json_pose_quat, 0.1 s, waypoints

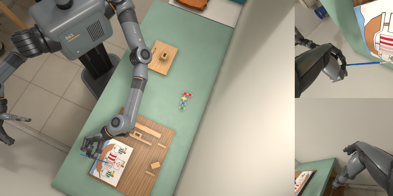R 283 -505 911, 82 29 -49, 33 -94 -1, 96, tips 17 -13 122, 29 106 123, 6 107 125, -18 107 121. L 574 -330 888, 51 -86 -6, 79 44 44, 0, tips 17 -38 107, 24 -50 109, 6 -44 69, -13 -41 61. Camera 675 -83 1654, -19 17 -97, 63 78 1
{"right": {"position": [0.283, -0.505, 0.911], "rotation": [0.088, -0.852, -0.145, -0.496], "gripper": 0.096, "thumb": [0.017, -0.013, 0.122], "index": [0.029, 0.106, 0.123], "middle": [0.006, 0.107, 0.125], "ring": [-0.018, 0.107, 0.121]}, "left": {"position": [0.574, -0.330, 0.888], "rotation": [0.656, 0.494, 0.536, -0.195], "gripper": 0.000, "thumb": [0.017, -0.038, 0.107], "index": [0.024, -0.050, 0.109], "middle": [0.006, -0.044, 0.069], "ring": [-0.013, -0.041, 0.061]}}

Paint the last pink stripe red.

{"left": {"position": [0.573, -0.332, 0.877], "rotation": [0.651, 0.493, 0.541, -0.201], "thumb": [0.018, -0.041, 0.106], "index": [0.024, -0.046, 0.106], "ring": [-0.013, -0.041, 0.062]}}
